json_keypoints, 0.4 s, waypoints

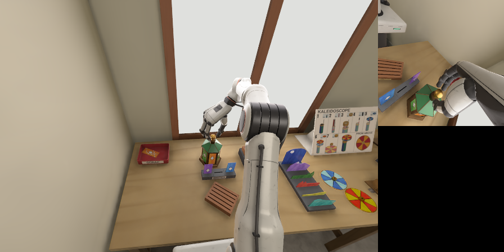R 649 -65 211, 0 0 -100, -23 97 0, 39, tips 21 36 176, 33 97 177, 9 97 177, -14 57 94, -30 56 84. Base. Camera 27 146 819, 76 -9 -64, -12 -99 0
{"arm": {"points": [648.6, -65.4, 331.2, 656.0, -93.8, 211.2, 642.0, -36.1, 211.3], "thumb": [21.1, 36.0, 176.2], "index": [33.3, 96.9, 177.5], "middle": [8.9, 96.6, 177.5], "ring": [-13.8, 56.8, 94.0], "little": [-30.4, 55.7, 84.5]}, "base": [0.0, 0.0, 0.000]}

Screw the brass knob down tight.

{"arm": {"points": [647.9, -65.4, 331.0, 650.9, -83.1, 210.9, 645.4, -46.7, 211.0], "thumb": [21.2, 44.5, 176.2], "index": [33.3, 85.8, 177.5], "middle": [8.8, 84.6, 177.5], "ring": [-13.8, 56.9, 94.2], "little": [-29.6, 55.8, 83.9]}, "base": [-0.1, -0.1, 0.000]}
